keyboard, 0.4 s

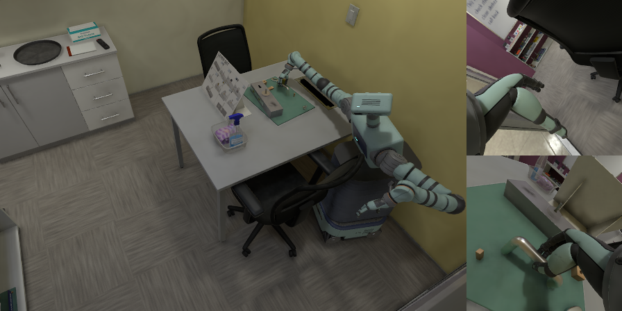R 389 1376 1881, 9 98 -15, -87 0 -50, 14, tips 13 25 104, 20 52 106, 6 52 105. L 649 1265 762, 0 100 0, 99 0 16, 81, tips 13 10 103, 18 -89 104, 3 -89 105. Base. Camera 1440, 2 75 66, 100 -2 0

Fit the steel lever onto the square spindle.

R> a18 r38 s41 i1 e10 x14
